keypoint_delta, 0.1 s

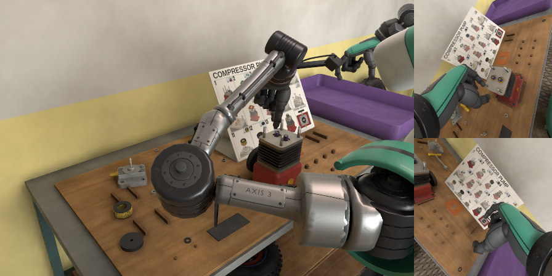R 453 316 1014, 0 100 0, -86 0 51, 44, tips 15 6 122, 15 85 120, 6 43 74, -10 40 66, -21 39 60. L 170 341 765, -1 100 0, -4 0 -100, 11, tips 15 -28 124, 15 -65 125, 7 -43 74, -10 -40 66, -21 -39 59. Base. Camera 578, 0 46 89, 100 -1 0

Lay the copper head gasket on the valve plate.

R473527495489500515505500485t501511485i500493489m500500500r500500500l500500500 L455490463500500496500500505t500501500i500500500m500500500r500500499l500500500 B500500500
